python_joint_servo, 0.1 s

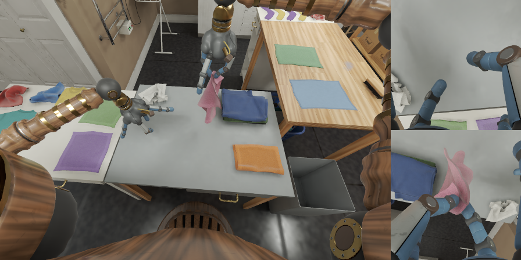R joints 28 102 -90 99 102 -88 11, 661 -26 1225, -1 0 -100, 49 87 0, 0, tips 0 -5 178, 116 0 177, 6 15 178, -115 0 177. L joints 79 67 -101 125 69 -79 76, 547 289 979, 12 -25 -96, -88 -48 1, 55, tips 0 37 179, 143 0 160, 0 -38 179, -144 0 159. Torso joints 442. Base. Head 5 58. Camera 106 8 1672, 52 4 -85, 9 -100 0
right.servo_j([0.482, 1.786, -1.571, 1.733, 1.785, -1.536, 0.192])
right.gripper.move(0.000)
right.move_thumb(0.000, -0.005, 0.178)
right.move_index(0.116, 0.000, 0.177)
right.move_middle(0.006, 0.015, 0.178)
right.move_ring(-0.115, 0.000, 0.177)
left.servo_j([1.378, 1.171, -1.764, 2.179, 1.213, -1.375, 1.318])
left.gripper.move(0.055)
left.move_thumb(0.000, 0.037, 0.179)
left.move_index(0.143, 0.000, 0.160)
left.move_middle(0.000, -0.038, 0.179)
left.move_ring(-0.144, 0.000, 0.159)
torso.move(0.442)
base.move(0.000, 0.000, 0.000)
head.move(0.087, 1.013)

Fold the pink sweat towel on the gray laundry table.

right.servo_j([0.484, 1.798, -1.582, 1.738, 1.796, -1.523, 0.323])
right.move_thumb(0.000, 0.025, 0.154)
right.move_middle(0.001, -0.029, 0.142)
left.servo_j([1.421, 1.149, -1.766, 2.193, 1.223, -1.320, 1.283])
left.move_thumb(0.000, 0.038, 0.179)
left.move_index(0.146, 0.000, 0.157)
left.move_ring(-0.146, 0.000, 0.157)
head.move(0.085, 1.013)
